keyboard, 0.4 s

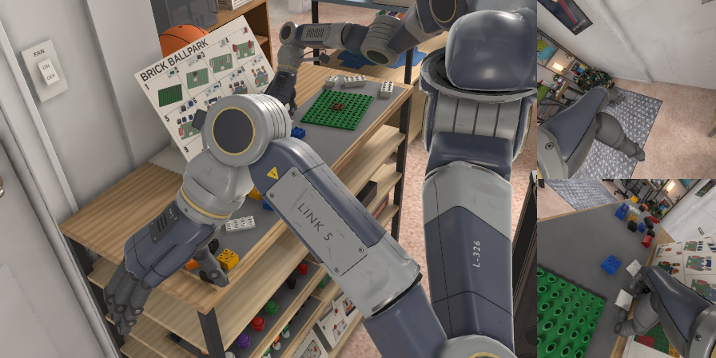R -15 741 1242, 0 100 0, -49 0 -87, 30, tips 16 16 107, 16 78 108, 6 44 74, -10 40 66, -21 39 59. L -154 459 395, 0 100 0, 95 0 31, 96, tips 15 12 123, 21 -106 124, 4 -106 125, -13 -107 122, -28 -104 102. Base. Camera 755, -5 60 80, 100 9 0

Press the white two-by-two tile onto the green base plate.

R> f9 w1 x1
